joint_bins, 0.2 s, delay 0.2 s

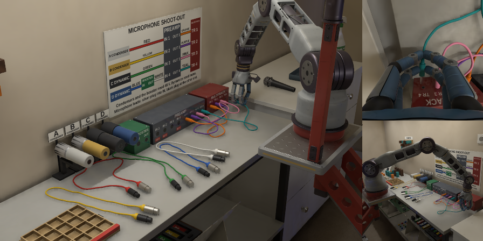R joints 39 65 72 4 45 -131, 730 -413 49, 0 6 -100, 1 100 6, 0, tips 19 -5 146, 18 7 147, -18 10 146, -18 -13 146. Torso joints 549. Base. Camera -308 1359 866, 56 -72 -41, -79 -62 0

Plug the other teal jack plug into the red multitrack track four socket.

125 132 117 122 138 126 0 128 128 128 128 128 128 128 128 128 128 128 128 128 128 128 128
